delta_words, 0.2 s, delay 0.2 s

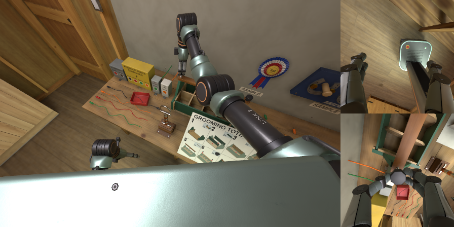R 66 465 559, 0 100 0, -5 0 -100, 27, tips 0 -22 145, 12 21 147, -12 23 146. L -266 713 115, 0 100 0, 100 0 6, 126, tips 0 75 145, 12 -74 147, -12 -74 147. Base. Camera 742, 0 87 50, 100 0 0

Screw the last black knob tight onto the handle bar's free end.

R right 2 down 9 away 1 close 15t500514494i500488496m500487496 B500500500
